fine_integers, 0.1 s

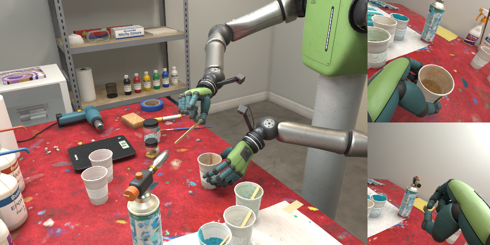R 564 208 973, 24 67 -70, 59 47 65, 0, tips 17 35 107, 19 54 108, 7 43 68, -10 41 61, -21 40 55. L 524 205 813, 77 -26 -57, -33 -94 -1, 53, tips 15 -12 124, 21 -79 126, 4 -80 125, -12 -76 122, -28 -77 109. Camera 695 978 1353, -11 -90 -43, -99 14 -4
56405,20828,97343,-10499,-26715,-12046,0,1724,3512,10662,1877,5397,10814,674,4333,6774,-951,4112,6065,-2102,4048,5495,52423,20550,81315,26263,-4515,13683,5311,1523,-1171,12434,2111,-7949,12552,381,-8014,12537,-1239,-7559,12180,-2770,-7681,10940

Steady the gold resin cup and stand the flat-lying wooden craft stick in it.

55703,22084,97697,-11517,-25355,-10927,0,1759,3762,10494,1958,5112,10684,671,4341,6796,-960,4109,6015,-2106,4051,5461,52407,20552,81317,26256,-4514,13680,3816,1489,-1817,12411,2097,-7545,12524,377,-7906,12523,-1234,-7404,12165,-2767,-7703,10944
